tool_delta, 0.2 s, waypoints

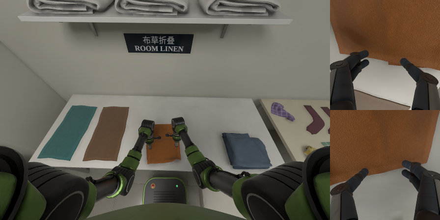R 89 935 358, 0 98 19, 0 -19 98, 75, tips 0 -46 146, 12 45 147, -12 46 147. L -115 935 338, -1 98 19, 0 19 -98, 70, tips 0 43 146, 12 -44 147, -12 -44 147. Base. Head 0 55. Camera 1802, 0 82 57, 100 0 0

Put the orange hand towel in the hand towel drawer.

R500497521515500500499t500500500i500500500m500499500 L500504522485500500504t500503500i500499500m500499500 B500500500 E499500
